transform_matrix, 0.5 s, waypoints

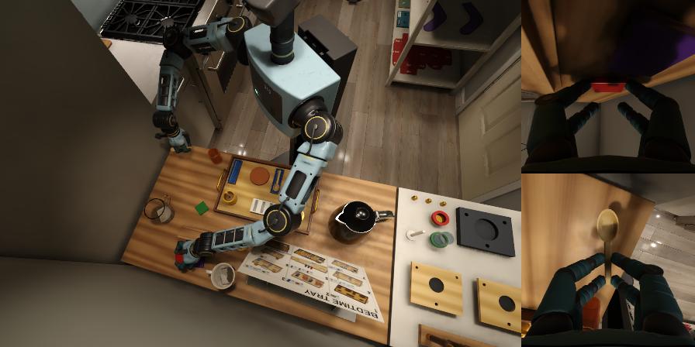R 464 -222 60, 0 0 -100, -46 -89 0, 5, tips 19 -10 131, 19 11 131, -19 10 131, -19 -11 131. L 685 222 27, 68 -23 -70, 33 94 0, 44, tips 19 30 131, 19 -30 131, -19 -22 130, -19 22 130. Base. Camera 361 493 1035, -13 -38 -92, -86 50 -9
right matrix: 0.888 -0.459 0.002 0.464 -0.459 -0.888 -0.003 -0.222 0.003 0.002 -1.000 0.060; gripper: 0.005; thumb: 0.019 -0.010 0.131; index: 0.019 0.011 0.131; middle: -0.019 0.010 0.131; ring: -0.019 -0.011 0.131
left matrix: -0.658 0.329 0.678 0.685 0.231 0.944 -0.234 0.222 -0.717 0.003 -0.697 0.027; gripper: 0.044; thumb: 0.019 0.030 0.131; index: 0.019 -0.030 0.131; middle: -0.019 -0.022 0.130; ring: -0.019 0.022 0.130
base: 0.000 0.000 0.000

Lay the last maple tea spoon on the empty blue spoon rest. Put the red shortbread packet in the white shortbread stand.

right matrix: 0.998 0.058 -0.004 0.395 0.058 -0.998 -0.003 -0.135 -0.004 0.003 -1.000 0.107; gripper: 0.000; thumb: 0.019 -0.001 0.127; index: 0.019 -0.004 0.124; middle: -0.019 -0.004 0.124; ring: -0.019 0.004 0.124
left matrix: -0.657 0.329 0.678 0.685 0.231 0.944 -0.233 0.222 -0.717 0.003 -0.697 0.027; gripper: 0.029; thumb: 0.019 0.025 0.130; index: 0.019 -0.022 0.129
